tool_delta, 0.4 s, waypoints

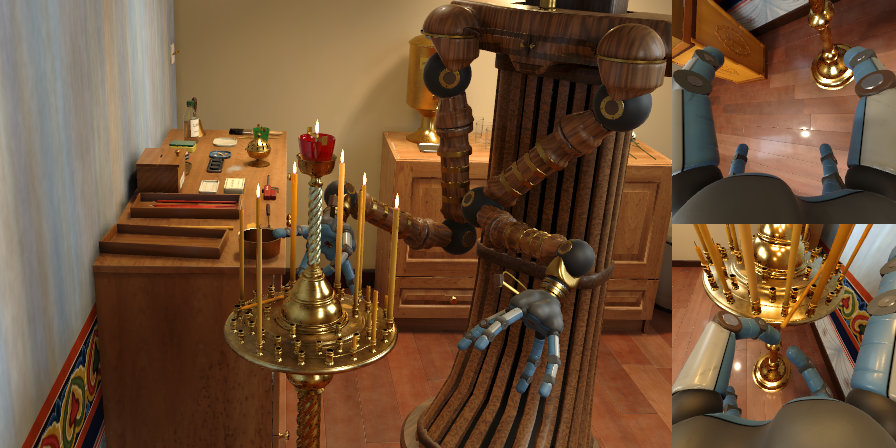R -11 755 1714, -16 40 -90, -73 58 38, 20, tips 0 -20 162, 145 0 159, 0 19 163, -146 0 157. L 380 858 1522, -56 71 -43, -62 -2 78, 195, tips 0 110 179, 110 0 179, 0 -110 179, -110 0 179. Camera 852, 1 34 94, 100 -4 0

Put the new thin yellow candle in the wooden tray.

R503494542497508505501t500500500i501500499m500501500r499500499 L500500500500500500500i500500500r500500500
